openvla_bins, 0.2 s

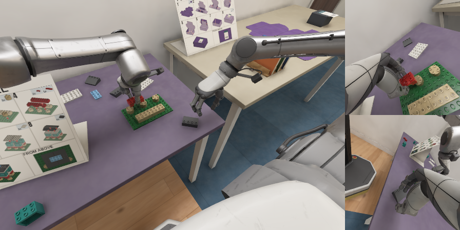R 128 -22 619, 1 67 74, -95 25 -21, 42, tips 14 21 134, 26 80 136, 7 80 136, -11 43 71. L -157 -70 678, 0 66 75, 58 61 -54, 26, tips 15 -28 134, 26 -71 135, 7 -70 135, -11 -47 60. Base. Camera 536, 0 -66 -75

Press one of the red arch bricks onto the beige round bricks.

128 128 128 128 128 128 104 128 128 128 128 128 128 128 128 128 128 128 128 128 129 129 129 129 130 29 128 128 128 128 128 128 128 128 128 128 128 128 128 128 128
